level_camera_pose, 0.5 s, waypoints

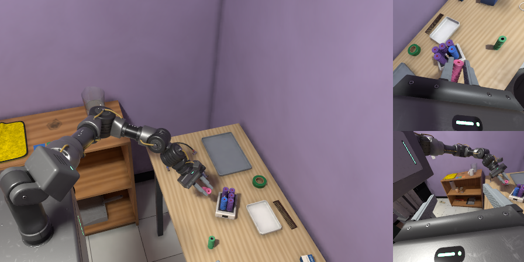R 69 1017 485, -63 8 77, 78 2 63, 110. L 104 1215 947, 69 67 -27, -61 35 -71, 24. Camera 2156, 3 68 73, 100 -5 0
R517754371437508577578502563110 L526804487569567473439535429024

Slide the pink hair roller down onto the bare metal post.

L536796489592524470466514407000
